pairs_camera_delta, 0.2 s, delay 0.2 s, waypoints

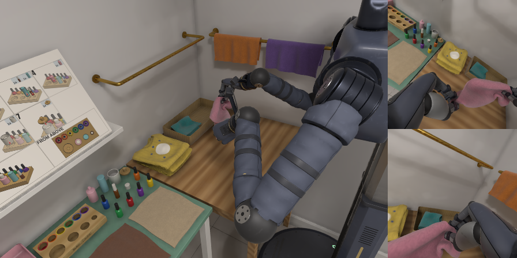R 123 -131 1194, -33 70 64, -47 -71 53, 0, tips 17 36 124, 21 51 126, 4 44 124, -13 47 122, -27 49 109. L 125 -7 1021, 31 -4 95, 85 -43 -30, 0, tips 15 -38 124, 22 -51 126, 6 -50 126, -13 -47 122, -27 -48 109. Base. Camera 858, -8 -81 -58

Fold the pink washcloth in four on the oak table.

R: position x=+0 y=+0 z=+0 thumb thumb_x=+4 thumb_y=+40 thumb_z=-22 index index_x=-4 index_y=-26 index_z=-13 middle middle_x=+2 middle_y=-9 middle_z=-5 ring ring_x=+0 ring_y=+0 ring_z=+0 little little_x=+0 little_y=+0 little_z=+0 | L: thumb thumb_x=+6 thumb_y=-41 thumb_z=-24 index index_x=-5 index_y=+26 index_z=-14 middle middle_x=-1 middle_y=+13 middle_z=-8 ring ring_x=+0 ring_y=-1 ring_z=+0 little little_x=+0 little_y=-1 little_z=+0 | base forward=+0 left=+0 turn_left=+0.0
